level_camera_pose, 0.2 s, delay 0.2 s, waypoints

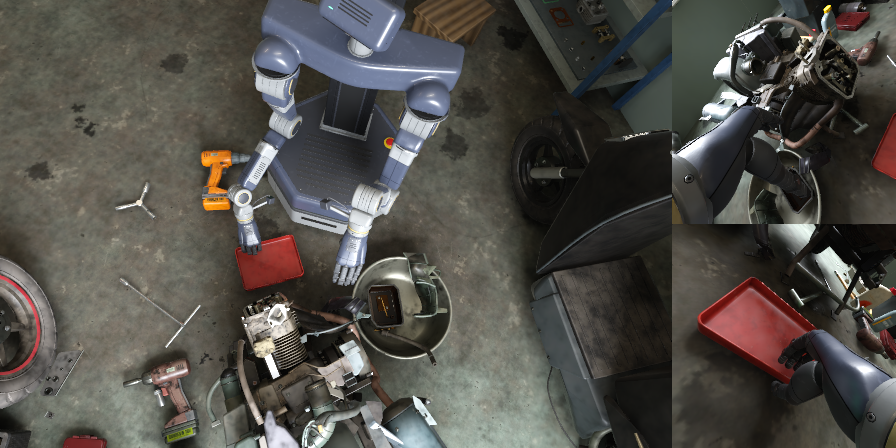R -128 1606 549, 0 100 0, 30 0 -95, 30, tips 15 24 124, 21 69 125, 4 69 125, -12 70 122, -28 72 109. L 155 1217 371, 0 100 0, 24 0 97, 96, tips 15 12 123, 21 -106 124, 4 -106 125, -13 -107 122, -28 -104 102. Base. Camera 1641, 10 92 37, 99 -11 0
R468902387500600500530500405030t500500500i500500500m500500500r500500500l500500500 L539804343500600500524500597096t500500500i500500500m500500500r500500500l500500500 B500500500

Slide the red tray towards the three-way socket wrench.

R468903387500600500530500405028t500502500i500499500m500498500r500498500l500498500 B499501500
